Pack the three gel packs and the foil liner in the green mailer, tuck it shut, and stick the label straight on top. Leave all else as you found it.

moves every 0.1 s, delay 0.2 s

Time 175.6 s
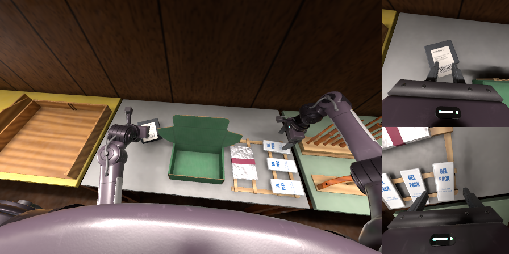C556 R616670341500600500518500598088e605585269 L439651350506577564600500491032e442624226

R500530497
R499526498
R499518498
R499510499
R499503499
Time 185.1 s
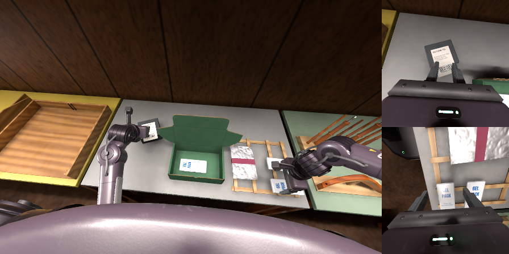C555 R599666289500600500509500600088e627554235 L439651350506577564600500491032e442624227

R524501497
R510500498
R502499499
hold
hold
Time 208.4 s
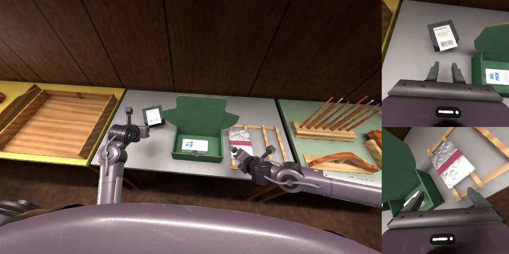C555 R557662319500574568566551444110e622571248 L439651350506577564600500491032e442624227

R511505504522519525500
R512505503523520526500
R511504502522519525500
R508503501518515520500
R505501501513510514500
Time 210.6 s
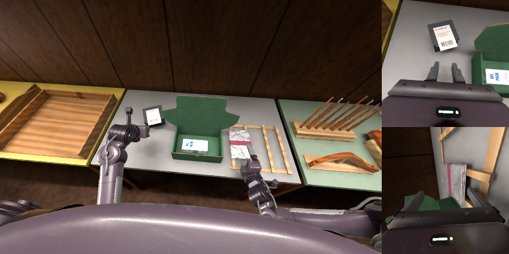C555 R566673327506533594498595467110e609596248 L439651350506577564600500491032e442624227

R500502510
R500500507
R500499504
R500499502501500500500
hold
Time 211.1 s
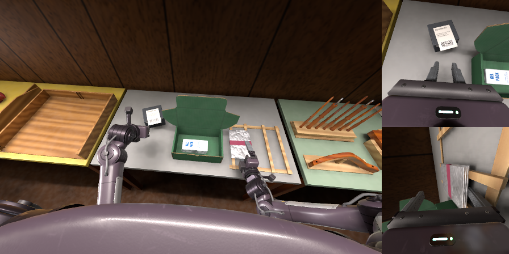C555 R566674332506533594498595467110e608596249 L439651350506577564600500491032e442624227

R499500499500500500500
R499500499500500500460
R499499499500500500460
R499499499500500500460
hold
R499499499500500500460
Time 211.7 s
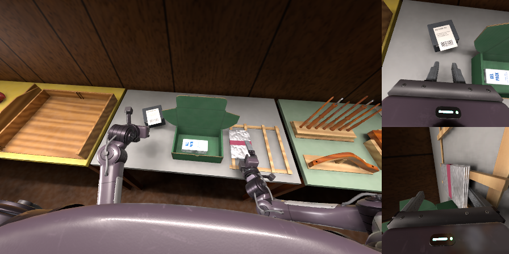C555 R566675332506532594498595468102e608597249 L439651350506577564600500491032e442624227

R499499499500500500460
R500499499500500500460
R500499499500500500460
R500499499500500500465
hold
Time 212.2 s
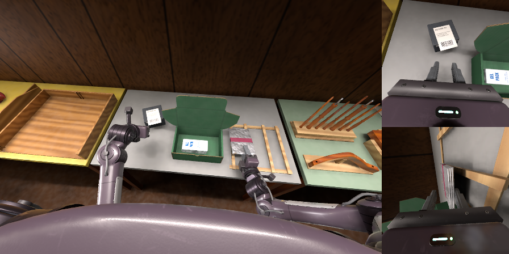C555 R566675332506532594497595468022e608597249 L439651350506577564600500491032e442624227

hold
R499500499
hold
hold
R499496497
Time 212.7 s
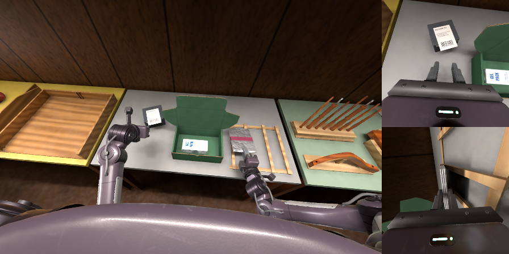C555 R566674332506532595498595468011e608597249 L439651350506577564600500491032e442624227

R499491494
R500484490
R501477486500498500500e514483495
R503474481500493500500e520474491
R507474478500488500500e525466484
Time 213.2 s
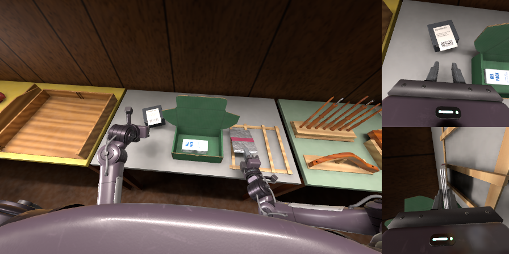C555 R566668328505532594498595468011e612592247 L439651350506577564600500491032e442624227

R512475475501483500500e527458478
R514476474501479500500
R511480478500477500500
R506483486500476500500
R501488496500476500500
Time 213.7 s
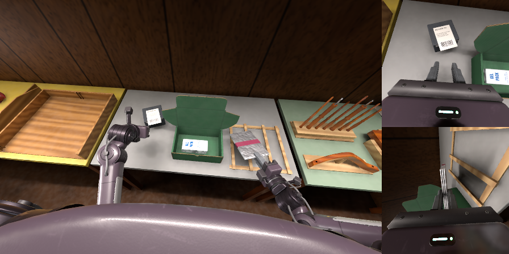C555 R572655316474532591509595469011e624570235 L439651350506577564600500491032e442624227

R497491504501476500500
R495493508501476500500
R494493508500476500500
R492493509500476500500
R488494511500477500500
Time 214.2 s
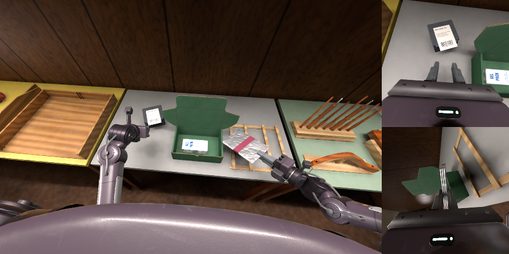C555 R570650318433532567523595477011e626561231 L439651350506577564600500491032e442624227

R479495516500477500500
R468496521500477500500
R459498525500477499500e487512549
R454499527500478499500e481511556
R451499526500481500500e477511553
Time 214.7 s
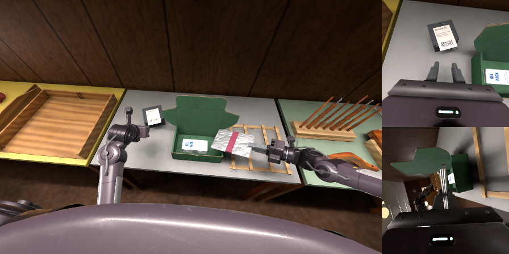C555 R557649327412532535530595488011e623566248 L439651350506577564600500491032e442624227

R449500523500485500500
R450500519500490499500
R454500515501494500500
R466500510501497500500
R478501506500498500500
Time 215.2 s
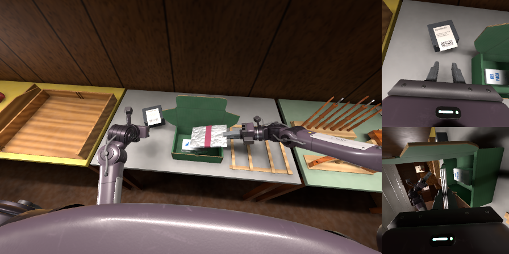C556 R531649340406532511532595496011e611572271 L439651350506577564600500491032e442624226

R489500503
hold
hold
hold
hold
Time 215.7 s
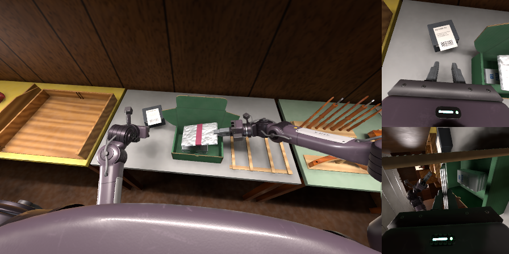C556 R525649342406532509532595497011e607573274 L439651350506577564600500491032e442624226

R499501499500500499500
R498505499500500498500
R497510499500500496500
R497514499500499494500
R497515499500499494500
R497514500499500495500e491499509
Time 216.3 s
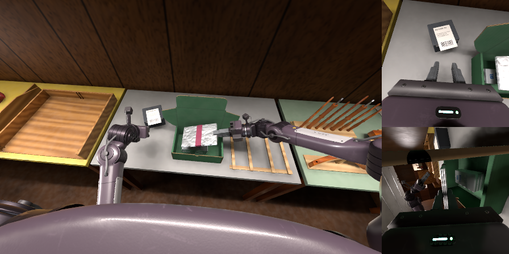C556 R524653342407536509536593496011e606574276 L439651350506577564600500491032e442624226

R497511499500500496500
R498506499500500497540
R499503499500500498540
R499500499500500499540
R500499499500500500540
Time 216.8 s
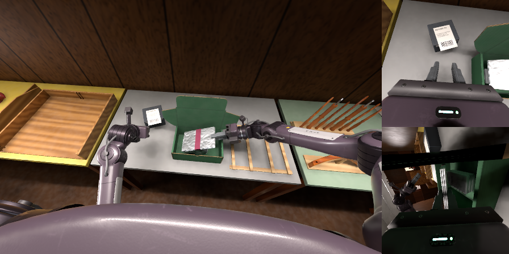C556 R523660342411544508544590496011e603573279 L439651350506577564600500491032e442624226

R500499499500500500540
R500499499500500500540
R499499499500500500535
hold
hold
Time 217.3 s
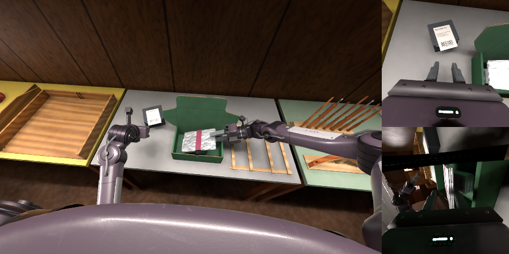C556 R523660342411544508544590496061e603573279 L439651350506577564600500491032e442624226

hold
hold
R499501499500500497500
R498503499500500494500
R496506499499500490500
R495509499499500485500
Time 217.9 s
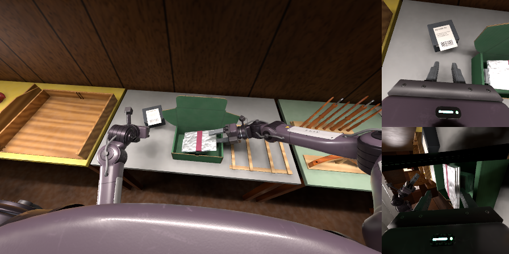C556 R523660342412547508546588496070e603572279 L439651350506577564600500491032e442624226

R495509500499500482500
R496511499498500481500
R496512499498500481500e485492515
R496513499499500482500
R496514499499500482500
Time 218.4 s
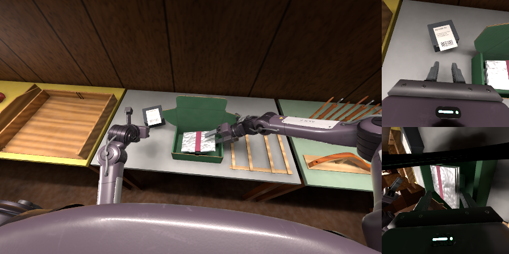C556 R521667342433574506573568493070e598565286 L439651350506577564600500491032e442624226

R497516499498500481500e476501515
R497515500498500482500e473504516
R498514499499500484500e474505514
R500510499500500488500e480505510
R501505499500500492500e487505505
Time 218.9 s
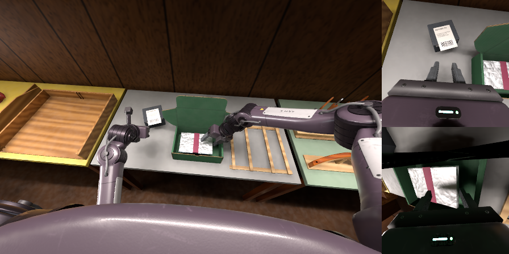C556 R519674342458591504590542492070e587565294 L439651350506577564600500491032e442624226

R501502498500500496500e492504504
Re497502501
R500499499500500500500
hold
R500499499
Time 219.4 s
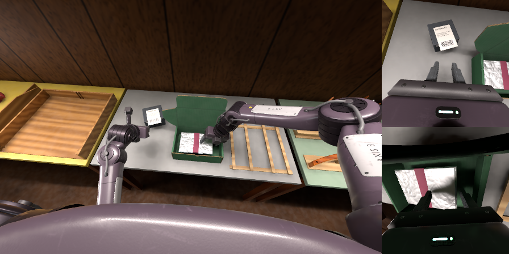C556 R519677342468595503594533492070e584566295 L439651350506577564600500491032e442624226

R502496499
R503491499500500501500
R505483499500500502500
R507475498500499502488
R511468498501498503500
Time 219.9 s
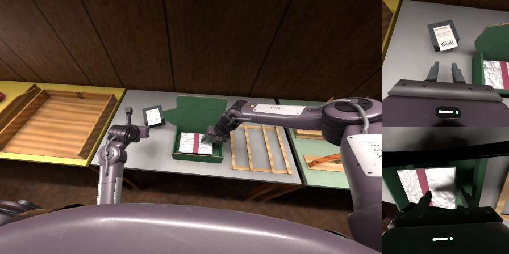C556 R521673342466594503594534492070e586564294 L439651350506577564600500491032e443624226

R514465497503496505473 L500499499500501500500
R522465495507491505500e530478483 L502498501500505500500
R526468494508488504500 L504497503501508500500
R517481496505491502500 L503497502e498502511
R505494498502497501500 Le475502505
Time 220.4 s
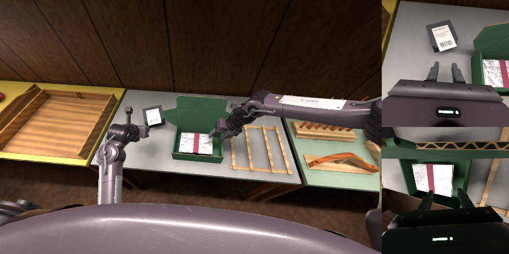C555 R531654340458591507591541508043e601553286 L440650351511576564599500483032e446624229

L498500500e464500503
Le461497504
R499500499 L499500499500501499500e461496505
Le461494506
L500499499500500500500e460491507
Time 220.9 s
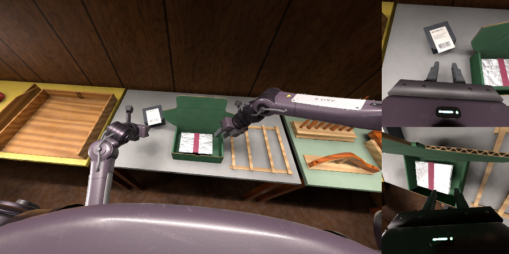C556 R532654340458590507591541510043e603553284 L440650351511576564598500483032e429624230

L500499499e461489508
Le461487510
Le461484512
Le463482513
Le465479514
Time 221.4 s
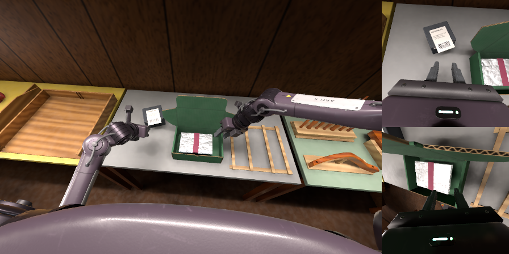C556 R532654340458590507591541510043e603553284 L440650351511576564599500483032e406617234

Le466477516
Le468476518
Le471475518
L501499499e475473519
Le478473519
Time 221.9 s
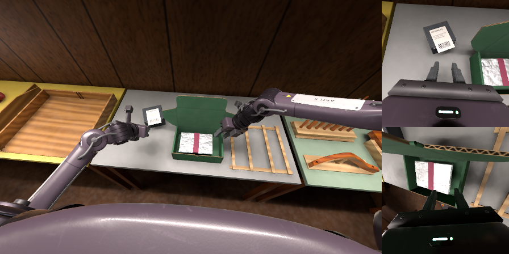C556 R532654340458590507591541509043e603553284 L440650351511576564599500483032e388604242

Le481474519
Le484475519
Le487476518
Le489477517
Le492479516
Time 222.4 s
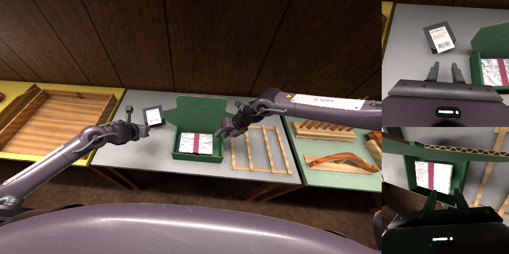C556 R532654340458590507591541509043e603553284 L441650351511576564599500483032e377588251

Le494482514
Le495484513
Le497486513
Le498486513
L500499498e498487511
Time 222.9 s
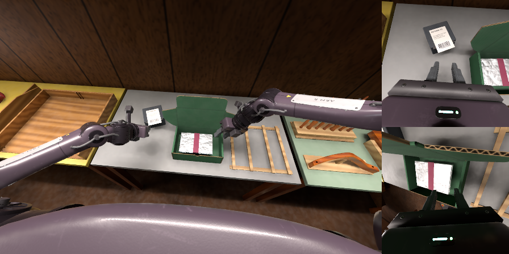C556 R532654340458590507591541509043e603553284 L441650351511576564599500483032e373577259

Le499488510
R507495498502496500489 L502498501500505500500
R522484496508488502500 L507494507500516499500e499492505
R534476495513482503500 L511492510501525499500e499492505
R536476496515479504500 L513489512502529498500
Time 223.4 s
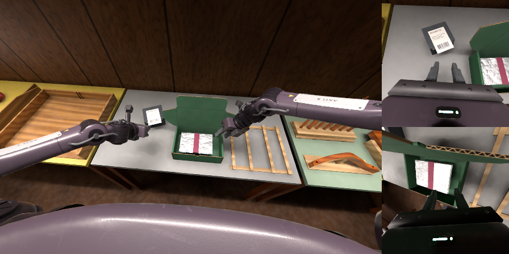C556 R539649339456589509588541524043e607550280 L443649353522576561594499467032e373570262

R533480499516477504500 L514489512501531498500
R529484503517475504500 L513489513501532498500
R525487507517475504500 L512490513501532498500
R524488507517475504500 L511490512501532499500
R523489508517474505500 L511489511501532499500
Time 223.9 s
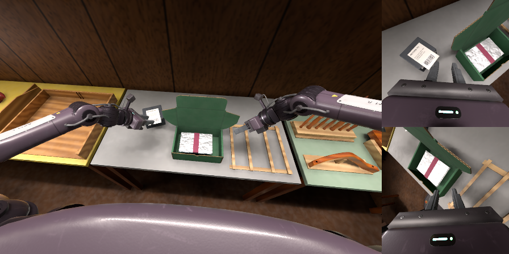C556 R553640341445582514566534567032e617546268 L448644360553574542564498423032e374570269

R520490513518474505500e497506505 L511489510501532498500
R514493520518475504500e490509515 L511490509501531498500
R506498526516477504500e481507527 L510490509501530499500
R500500528514480503500e477504532 L507491508501526499500
R498500523510486502500 L504493506501518499500
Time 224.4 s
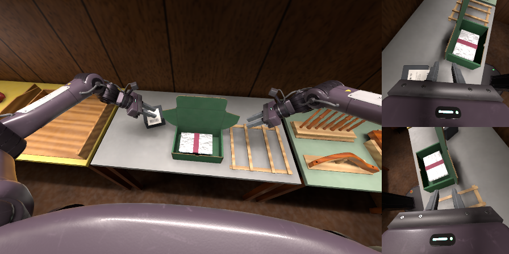C556 R562637352431572509520508598032e613548272 L455638367570571502504499400032e389570290

R498499513506492501500 L501495501501511500500
R499498503
R500498498501500500500
R500499498 L500500497
hold
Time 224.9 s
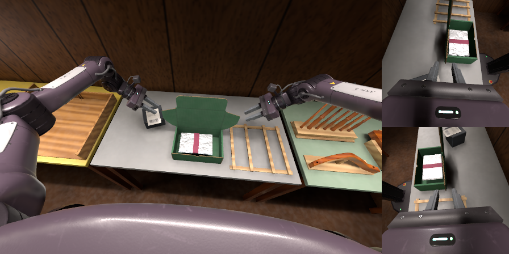C556 R562636357429571507510500600032e608548279 L455636368570571493490500401032e399566300

hold
hold
hold
L501499496
R501498498
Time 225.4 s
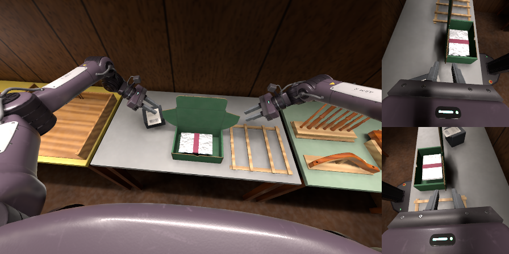C556 R562637357430571507510500600032e608549278 L455637368570571493490500401032e400566300

R501499498 L501499497
hold
hold
R496502499 L503502498
R492506499 L507506497
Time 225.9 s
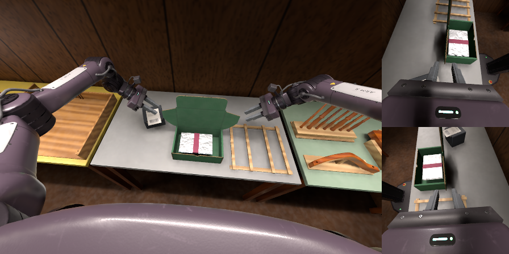C556 R562637357430571507510500600032e608549278 L456637368570571493490500400032e399566299

R487511500 L512511497
R483515501 L516515497
R483517501 L517517496
R484516500 L515515497
R487510499501500500500 L512511497
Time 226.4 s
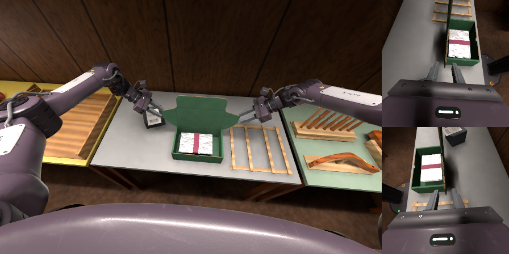C556 R555644358430571507510500600032e605553281 L462644367570571493490500400032e402570300

R492506499 L507506497
L503502497
hold
hold
R500499499500500500468 L500499498500500499468
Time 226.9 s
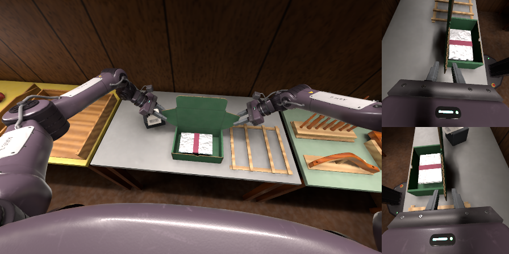C556 R551647358430571507510500600032e604555282 L466647367570571493490500400032e404572300

hold
hold
hold
hold
hold
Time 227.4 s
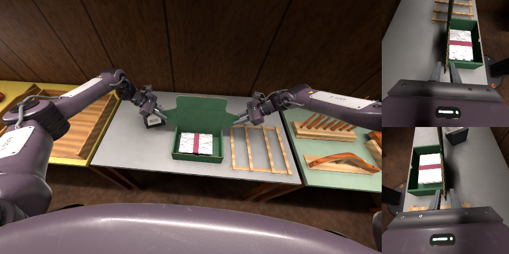C556 R551647358430571507510500600003e604555282 L466647366571570493490500401003e404572300

hold
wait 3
R500499497500503500500 L501500496500497500500
R499500495501508500500 L501500494500493500500
R498500491501513500500 L501500490501487500500
R497500489501518500500 L501500487501482500500
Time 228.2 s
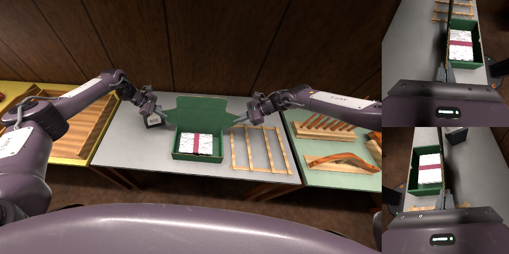C556 R551647357430571511515500599002e607556280 L466647366571570497495500400002e400574297

R496500488502521501500 L502500486501479499500
R495500488502522501500e518505474 L503501487501478499500e475507467
R494501488502523501500e514505477 L505501487502477499500
R493501489503523501500e511507479 L505501487502477498500
R492501489503522501500e507507485 L506502487502478498500
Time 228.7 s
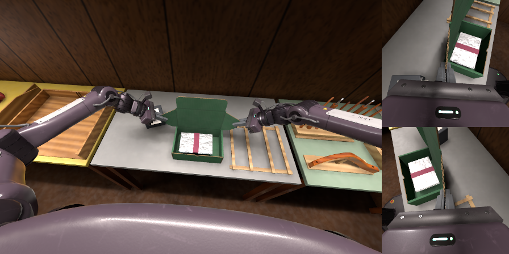C556 R550648353439570537549497587002e618558265 L466648361568570524530503405002e383579278

R491502489503521502500 L507502488503478498500
R491502489504521502500 L508502488504478497500
R490503489505521502500 L508503487504479497500
R489503490506521503500 L509503488505479496500
R489503491507521503500 L509503489505479496500
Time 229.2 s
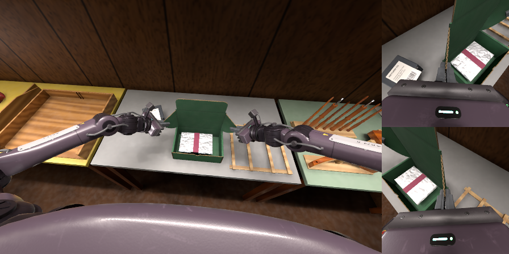C556 R546648347460565564581493558002e621563257 L469648354552565555568507427002e378582267

R488504492507520503500e489520513 L509504489506480495500
R488505492508520504500 L510505489507480495500
R488505492509519504500 L510505490507480494500
R488506492509519505500 L510506490508481493500
R488508493511518505500e461545519 L509508490509482493500e536537498
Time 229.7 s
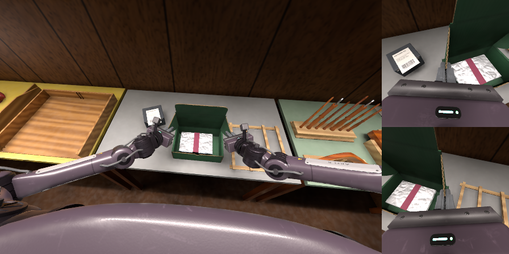C556 R540651342491552585599493515002e613577264 L474651349526552581594506466002e386596262

R489509493512516505500e456551509 L508509490511483492500
R491509492513512504500e460548496 L507510490512487493500
R492509492514508503500e466544483 L505510491513492495500
R495510493515505501500e473543467 L503510492514495496500
R497511493516502499500e478538460 L501512492516498498500
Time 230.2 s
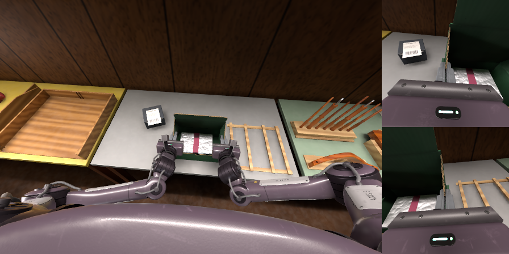C556 R535655339511534593599501488002e592602265 L478655344507534594600499493002e405613258

R500512492516499497500e481527465 L499512492516501499500e518511489
R501509494512498497500e486516478 L499509494512502501500e513508488
R501506496507498497512e491508489 L499505496508502501500e509505492
R500502498504499498500e495504495 L500502498
L500500499
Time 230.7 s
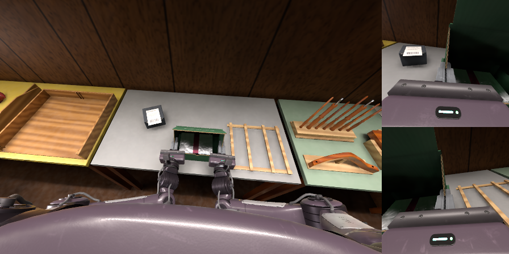C555 R535661336512509599599502487002e584615251 L478661342508509599600498493002e413619253

R499499499
hold
hold
R500499497
R499499491e500502492
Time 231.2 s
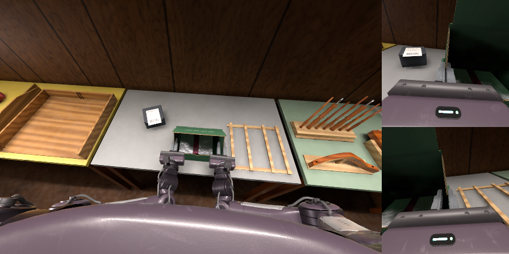C555 R535662336512507599599501488014e583615250 L478662341508507599600498492002e413619253

R499497484500500499506e503503484
R500495476499499498500e508502479
R502491474498496494514e518496478
R508484481495491488500e533485480
R513477490493487482522e546473482
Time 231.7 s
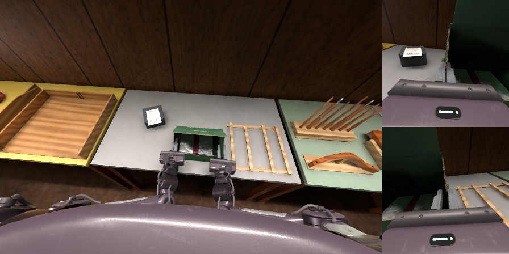C555 R535660327510508599599496491014e588616242 L478662341508507599600498492002e413619253

R516471498492484477500e552462487
R514467504491482474508
R509463509490481474500
R504462510490481474509
R501460511490481474500
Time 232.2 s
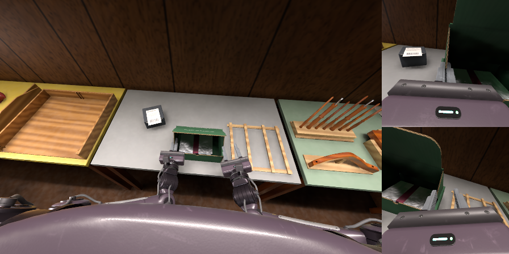C555 R541646326489524596590460520044e614593237 L477662342508508599600498492002e412619253

R499462510490482475505
R498468508491485478500
R498473507493487481500
R495477507493487483500
R487482506492487483500e498490526
